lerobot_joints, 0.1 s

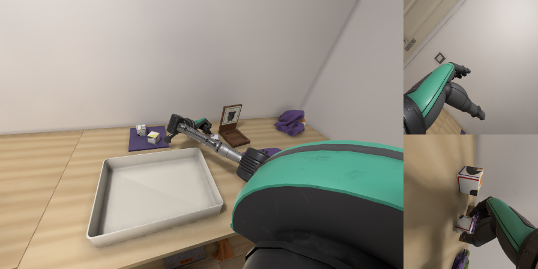R joints 39 46 -27 76 -12 -105 29, 461 -578 833, -64 -53 -56, 63 -78 1, 28, tips 15 17 124, 15 77 126, 6 43 71, -10 41 60, -22 40 54. L joints 58 50 -5 108 84 -46 76, 555 212 1337, 27 -96 3, -94 -28 -19, 96, tips 15 12 123, 21 -106 124, 4 -106 125, -13 -107 122, -28 -104 102. Torso joints 222. Base. Head -48 31. Camera 127 -67 1287, 49 -64 -59, -74 -66 11
{"right_j1.pos": 39.1, "right_j2.pos": 45.8, "right_j3.pos": -27.2, "right_j4.pos": 75.9, "right_j5.pos": -11.6, "right_j6.pos": -104.8, "right_j7.pos": 29.1, "right_grip.pos": 29, "right_thumb_x.pos": 14.8, "right_thumb_y.pos": 17.1, "right_thumb_z.pos": 124.4, "right_index_x.pos": 14.7, "right_index_y.pos": 76.6, "right_index_z.pos": 125.6, "right_middle_x.pos": 6.5, "right_middle_y.pos": 43.4, "right_middle_z.pos": 70.6, "right_ring_x.pos": -10.2, "right_ring_y.pos": 41.2, "right_ring_z.pos": 60.4, "right_little_x.pos": -22.1, "right_little_y.pos": 40.0, "right_little_z.pos": 54.4, "left_j1.pos": 58.2, "left_j2.pos": 50.5, "left_j3.pos": -5.1, "left_j4.pos": 107.7, "left_j5.pos": 84.0, "left_j6.pos": -46.2, "left_j7.pos": 75.6, "left_grip.pos": 100, "left_thumb_x.pos": 15.1, "left_thumb_y.pos": 12.0, "left_thumb_z.pos": 123.1, "left_index_x.pos": 21.1, "left_index_y.pos": -105.6, "left_index_z.pos": 124.2, "left_middle_x.pos": 4.0, "left_middle_y.pos": -106.2, "left_middle_z.pos": 125.3, "left_ring_x.pos": -12.6, "left_ring_y.pos": -106.9, "left_ring_z.pos": 121.5, "left_little_x.pos": -28.1, "left_little_y.pos": -104.4, "left_little_z.pos": 102.2, "t1.pos": 221.8, "forward.pos": 0.0, "left.pos": 0.0, "turn_left.pos": 0.0, "pan.pos": -48.3, "tilt.pos": 30.6}

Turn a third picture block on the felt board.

{"right_j1.pos": 40.8, "right_j2.pos": 45.6, "right_j3.pos": -27.7, "right_j4.pos": 77.7, "right_j5.pos": -11.9, "right_j6.pos": -106.1, "right_j7.pos": 26.9, "right_grip.pos": 30, "right_thumb_x.pos": 14.3, "right_thumb_y.pos": 16.6, "right_thumb_z.pos": 124.4, "right_index_x.pos": 14.7, "right_index_y.pos": 77.6, "right_index_z.pos": 125.6, "right_middle_x.pos": 6.5, "right_middle_y.pos": 43.4, "right_middle_z.pos": 73.8, "right_ring_x.pos": -9.9, "right_ring_y.pos": 41.5, "right_ring_z.pos": 64.3, "right_little_x.pos": -20.9, "right_little_y.pos": 38.6, "right_little_z.pos": 59.4, "left_j1.pos": 58.2, "left_j2.pos": 50.5, "left_j3.pos": -5.1, "left_j4.pos": 107.7, "left_j5.pos": 84.1, "left_j6.pos": -46.2, "left_j7.pos": 75.6, "left_grip.pos": 100, "left_thumb_x.pos": 15.1, "left_thumb_y.pos": 12.0, "left_thumb_z.pos": 123.1, "left_index_x.pos": 21.1, "left_index_y.pos": -105.6, "left_index_z.pos": 124.2, "left_middle_x.pos": 4.0, "left_middle_y.pos": -106.2, "left_middle_z.pos": 125.3, "left_ring_x.pos": -12.6, "left_ring_y.pos": -106.9, "left_ring_z.pos": 121.5, "left_little_x.pos": -28.1, "left_little_y.pos": -104.4, "left_little_z.pos": 102.2, "t1.pos": 221.8, "forward.pos": -0.1, "left.pos": 0.3, "turn_left.pos": 0.0, "pan.pos": -48.3, "tilt.pos": 30.6}
